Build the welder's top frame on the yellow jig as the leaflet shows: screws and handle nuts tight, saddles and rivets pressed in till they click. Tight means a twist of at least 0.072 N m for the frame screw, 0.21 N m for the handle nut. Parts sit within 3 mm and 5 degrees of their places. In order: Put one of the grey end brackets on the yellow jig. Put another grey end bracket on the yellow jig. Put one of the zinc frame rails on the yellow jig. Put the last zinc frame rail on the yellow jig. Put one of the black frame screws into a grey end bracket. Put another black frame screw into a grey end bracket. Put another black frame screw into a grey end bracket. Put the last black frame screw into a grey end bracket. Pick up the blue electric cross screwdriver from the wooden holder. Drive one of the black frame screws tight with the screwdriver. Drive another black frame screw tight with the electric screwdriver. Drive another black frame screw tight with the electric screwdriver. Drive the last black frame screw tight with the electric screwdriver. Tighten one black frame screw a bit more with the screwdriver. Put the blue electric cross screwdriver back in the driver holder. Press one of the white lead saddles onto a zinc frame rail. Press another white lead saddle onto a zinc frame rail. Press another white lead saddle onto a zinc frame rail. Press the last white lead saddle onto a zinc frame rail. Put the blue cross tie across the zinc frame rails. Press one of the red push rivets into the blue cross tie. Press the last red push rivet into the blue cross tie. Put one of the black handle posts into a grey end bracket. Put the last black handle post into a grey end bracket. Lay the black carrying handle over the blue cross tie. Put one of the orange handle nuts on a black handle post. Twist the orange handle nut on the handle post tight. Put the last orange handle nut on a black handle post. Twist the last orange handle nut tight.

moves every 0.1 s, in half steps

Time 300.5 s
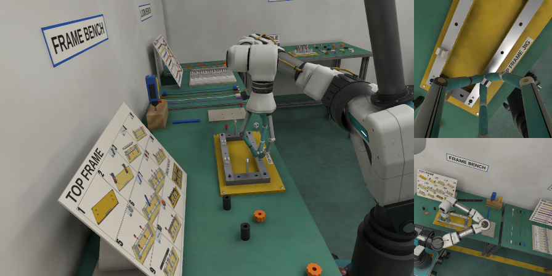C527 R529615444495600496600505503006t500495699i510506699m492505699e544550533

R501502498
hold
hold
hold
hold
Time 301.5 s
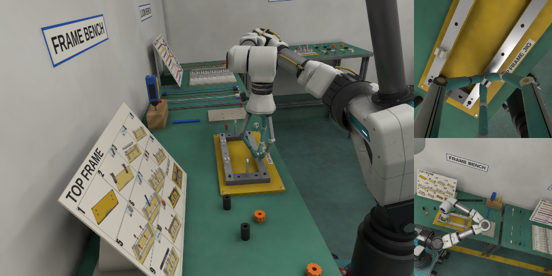C527 R529616444495600495600505505006t500495699i510506699m492505699e548546533

hold
hold
R501500498
R501502498
R501504498
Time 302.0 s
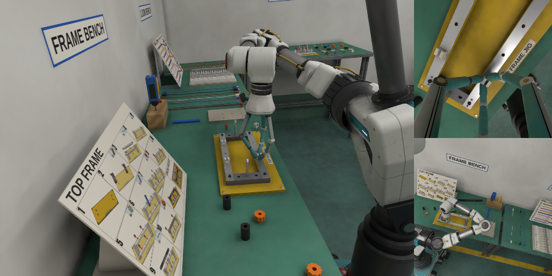C527 R529616444495600495600505506006t500494699i510507699m492506699e548547534

hold
R502502497t500504499i492495497m508494497
hold
hold
Rt500504498
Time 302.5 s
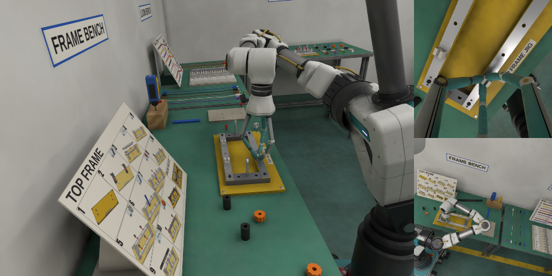C527 R529617444495600495600505506004t500496699i510506699m492504699e548547534

hold
Rm508496497
R501500498
R501502498
hold
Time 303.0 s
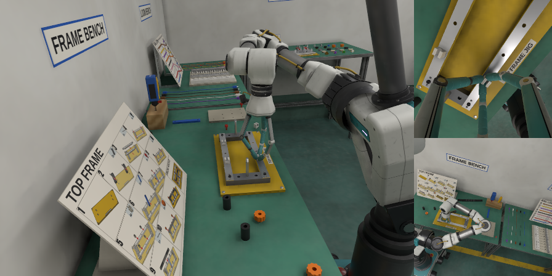C527 R529617444495600495600505506004t500496698i510506699m492504699e548547534

R501502498
R501502498
R501502498
R501504498
hold
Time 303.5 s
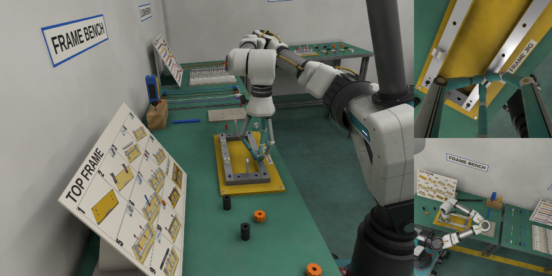C527 R529618444495600495600505506004t500496698i510506699m492504699e548547534

R501504498
R501504498
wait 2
R500502497
R500498497
R500496497
R501492498
R501490498
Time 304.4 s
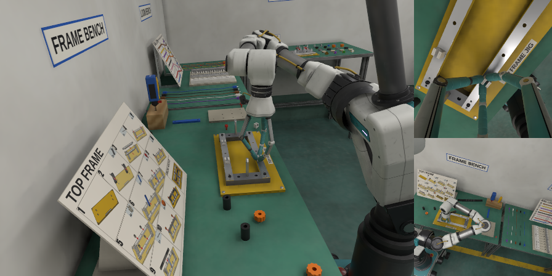C527 R529618444496600495600505506004t500496698i510506699m492504699e548547534

R501488498
hold
hold
hold
hold
R502498497
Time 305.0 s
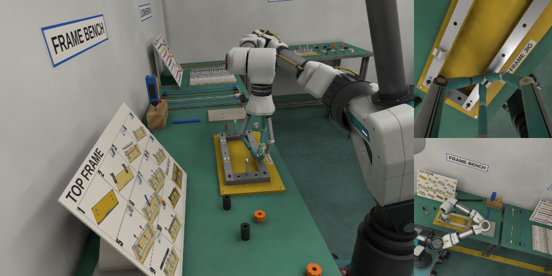C527 R529617444495600495600505506004t500496698i510506699m491504699e548547534

R502500497
hold
R501498498
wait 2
Rt500502499i496497498m504498498
Rt500499500i501500500m501500500
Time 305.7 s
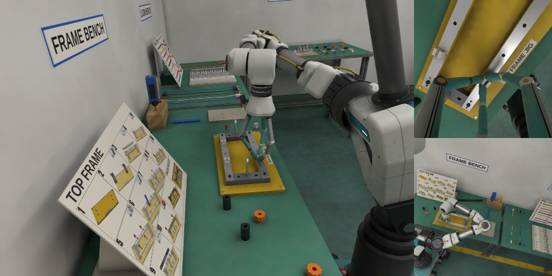C527 R529618444495600495600505506004t500496698i510506699m491504699e548547534

Rm499500500
Rt500498500i502501500m498500500
Rt500498500i502501500m498501500
Rt500497500i503501500m498501500
Rt500489501i507504500m494504500
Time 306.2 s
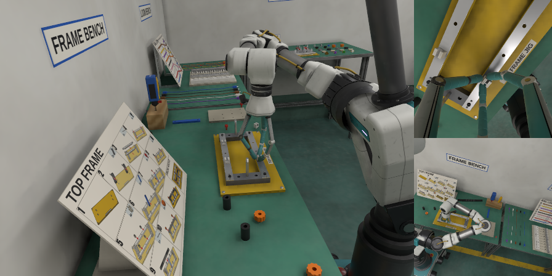C527 R529617444495600495600505506012t500492698i513508699m488506700e548547534

Rt500488501m493504499
Ri504502500m495504500
Rt500496500i500500501m498502500
Ri499499500
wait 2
R502490497
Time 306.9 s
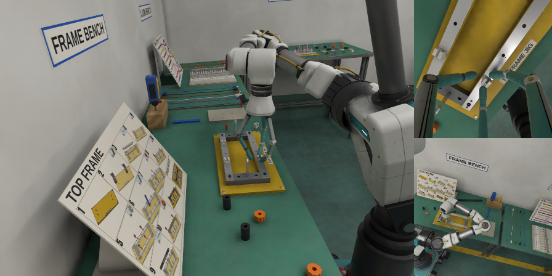C527 R529617444495600495600505506027t500480699i517510699m482510700e548547534

R502480497
R501468498
R503460507503498500500
R510464544504488498500
R516474585505478496500
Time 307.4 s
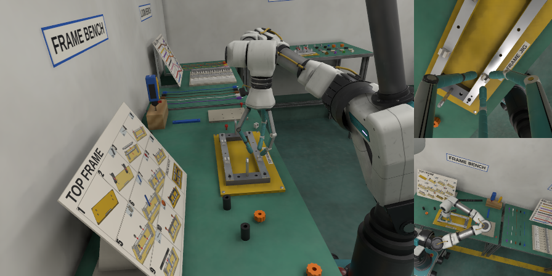C527 R529611447496600496600505508027t500480699i517510699m482510700e550546535

R523482617506474495500e612554574
R523486627506472495500
R521488625508468496500
R519494622507464497500
R516498622504462498500
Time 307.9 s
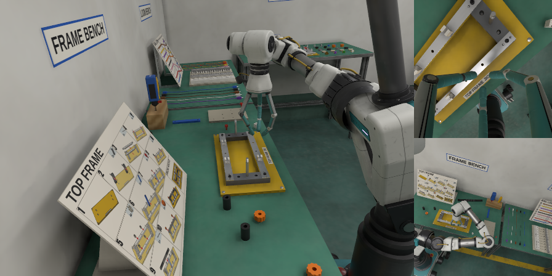C527 R533609472499600499596501528027t500480699i517510699m482510700e576559549

R515500624503458500500
R514502625503456500500
R511504623503456500500
R509510612503462500500
R508518596503470500500e576546500
